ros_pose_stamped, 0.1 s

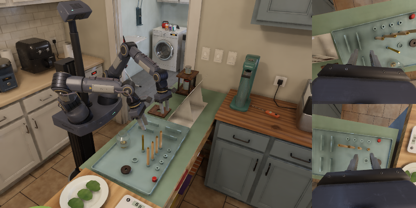R 604 -184 1136, 35 10 -93, 26 -97 0, 36. L 602 58 1097, 19 -5 -98, -26 -97 0, 36. Base. Camera 1093 -959 1817, -41 75 -51, 87 49 2
right_pose: {position: {x: 0.6036, y: -0.1842, z: 1.1362}, orientation: {x: -0.974, y: -0.128, z: -0.184, w: 0.026}}
right_gripper: {position: 0.0356}
left_pose: {position: {x: 0.6015, y: 0.0578, z: 1.0969}, orientation: {x: 0.987, y: -0.128, z: 0.100, w: 0.013}}
left_gripper: {position: 0.0357}
base: {forward: 0.0000, left: 0.0000, turn_left: 0.000}

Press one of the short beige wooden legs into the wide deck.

right_pose: {position: {x: 0.6029, y: -0.1831, z: 1.1368}, orientation: {x: -0.974, y: -0.129, z: -0.184, w: 0.024}}
left_pose: {position: {x: 0.6008, y: 0.0589, z: 1.0972}, orientation: {x: 0.987, y: -0.128, z: 0.101, w: 0.014}}
base: {forward: 0.0003, left: -0.0280, turn_left: -0.002}
